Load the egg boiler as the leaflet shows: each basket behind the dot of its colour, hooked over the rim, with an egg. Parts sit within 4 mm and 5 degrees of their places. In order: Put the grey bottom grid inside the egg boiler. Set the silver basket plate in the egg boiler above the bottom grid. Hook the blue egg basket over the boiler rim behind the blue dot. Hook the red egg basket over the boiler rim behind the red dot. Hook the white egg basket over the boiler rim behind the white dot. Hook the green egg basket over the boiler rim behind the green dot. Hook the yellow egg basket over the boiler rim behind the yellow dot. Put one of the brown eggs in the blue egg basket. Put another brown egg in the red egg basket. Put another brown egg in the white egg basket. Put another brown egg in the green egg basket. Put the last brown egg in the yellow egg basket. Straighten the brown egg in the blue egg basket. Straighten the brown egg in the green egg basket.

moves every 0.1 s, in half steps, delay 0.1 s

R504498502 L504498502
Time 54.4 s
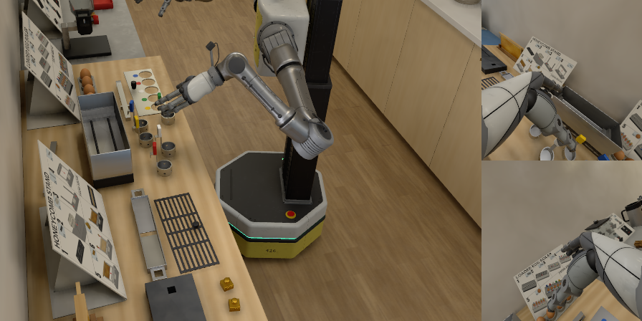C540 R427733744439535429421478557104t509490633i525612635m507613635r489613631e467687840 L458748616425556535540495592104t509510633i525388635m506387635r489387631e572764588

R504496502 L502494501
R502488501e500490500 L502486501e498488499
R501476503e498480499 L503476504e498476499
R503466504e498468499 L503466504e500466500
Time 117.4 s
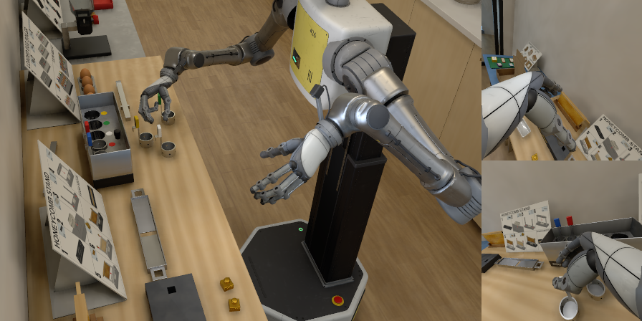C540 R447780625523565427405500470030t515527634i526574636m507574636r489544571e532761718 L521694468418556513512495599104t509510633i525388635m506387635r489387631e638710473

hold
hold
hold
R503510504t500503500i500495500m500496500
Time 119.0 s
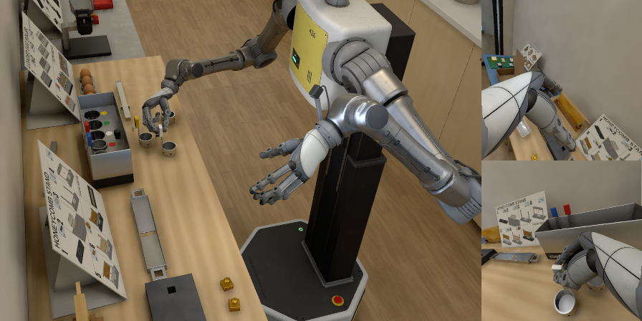C540 R447790626523564427405500470008t516537634i525561635m507561635r489544569e535762717 L521694468418556513512495599104t509510633i525388635m506387635r489387631e638711473

Rt501514496i499493498r500500497
Rt501513496r500500497
R500496502t501513496m500493497r500500497
R500482502t501513496r500501497
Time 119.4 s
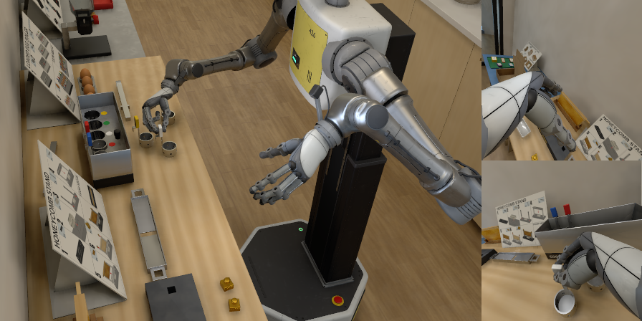C540 R447790626523564427405500470007t516537634i526561635m507561635r489544565e535762717 L521694468418556513512495599104t509510633i525388635m506387635r489387631e638711473

R500462502t501513496r500501497
R496430501t501513496r500501497
R488402500t500513495
R469388498500498500500t500513495r500501498
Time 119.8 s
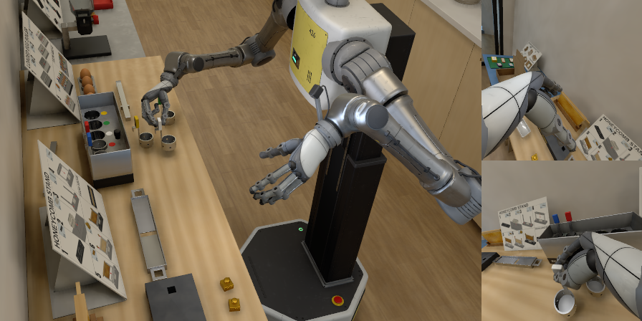C540 R446777625522564427404500471007t516537634i526560635m507561635r489545561e531760719 L521694468418556513512495599104t509510633i525388635m506387635r489387631e638711473

R448390496t500513495
R423400492t500513496m499494497r500501499
R406414490t500514496e394462478
R394426488498498500500t500514496e394460468
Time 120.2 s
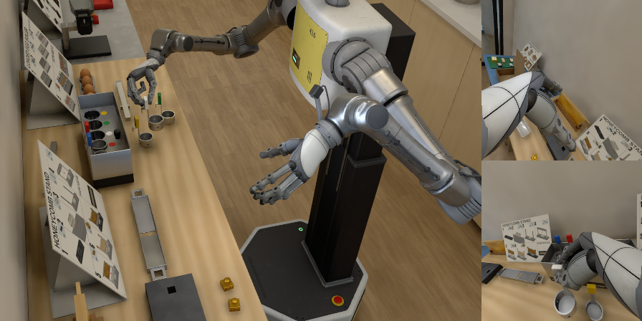C540 R428755623524564427405500469007t516537634i526560635m506560635r489546560e512752718 L521694468418556513512495599104t509510633i525388635m506387635r489387631e638710473

R390436489t500514496e395456461
R386444490t500514496
R386454488t500514496
R386486488500500502500t500514496
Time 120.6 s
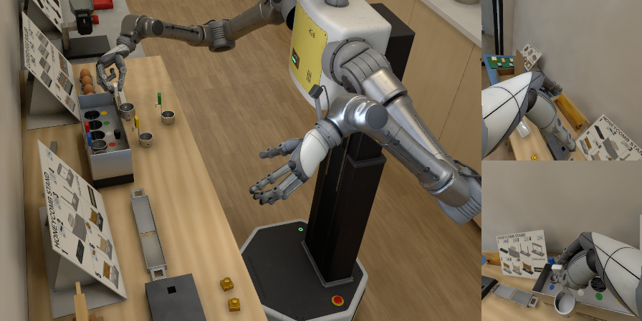C540 R407745621525564427405500468007t516537634i526560635m506560635r489546560e491743709 L521694468418556513512495599104t509510633i525388635m506387635r489387631e638711473

R393524486t500514496
R420566489t500514496
R454588493t500514495
R481580498t499514495
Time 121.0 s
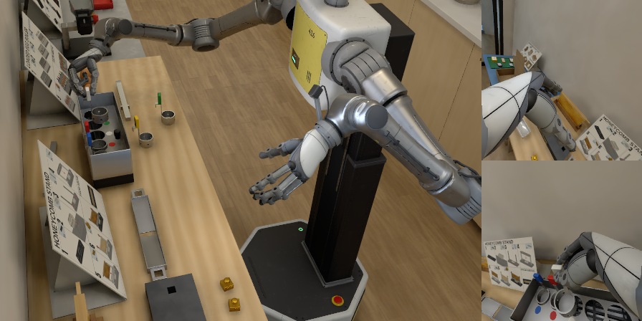C540 R390758618525563427406500467007t516537634i526560635m506560635r489546560e482739698 L521694468418556513512495599104t509510633i525388635m506387635r489387631e638711473

R494554499t499513495
R500528500502500502500t499513496
R500512502t499513496
Rt499514496
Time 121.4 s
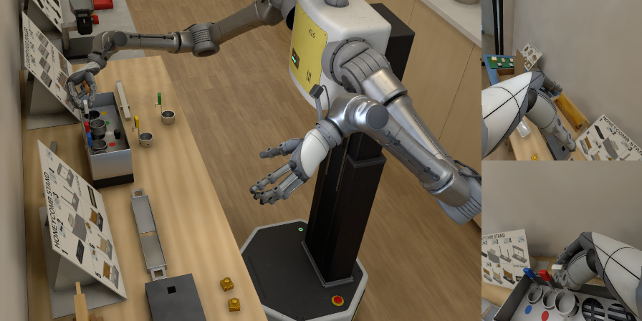C540 R389763617525564428406500467007t516537634i526560635m506560635r489546560e482741695 L521694468418556513512495599104t509510633i525388635m506387635r489387631e638711473

R501502504500502500500t499514496m500495498
Rt499514496
R502498502t499514496
Rt499513495
